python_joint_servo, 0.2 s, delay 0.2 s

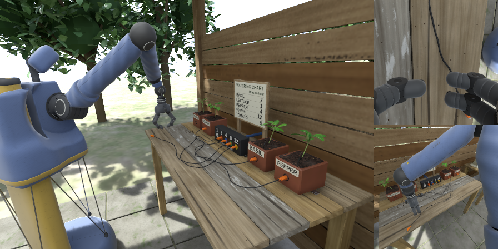R joints -12 126 2 128 -58 18 4, 529 -524 91, 1 -2 -100, -70 72 -3, 26, tips 0 -25 159, 15 23 160, -15 23 160. Torso joints 546. Base. Camera -627 -1304 524, 85 44 -29, 44 -89 -7
arm.servo_j([-0.217, 2.207, 0.033, 2.239, -1.013, 0.313, 0.077])
arm.gripper.move(0.026)
arm.move_thumb(0.000, -0.025, 0.159)
arm.move_index(0.015, 0.023, 0.160)
arm.move_middle(-0.015, 0.023, 0.160)
torso.move(0.546)
base.move(0.000, 0.000, 0.000)

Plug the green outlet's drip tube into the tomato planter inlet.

arm.servo_j([-0.341, 2.279, 0.162, 2.293, -0.929, 0.310, -0.047])
arm.move_thumb(0.000, -0.024, 0.159)
arm.move_index(0.015, 0.024, 0.160)
arm.move_middle(-0.015, 0.024, 0.160)
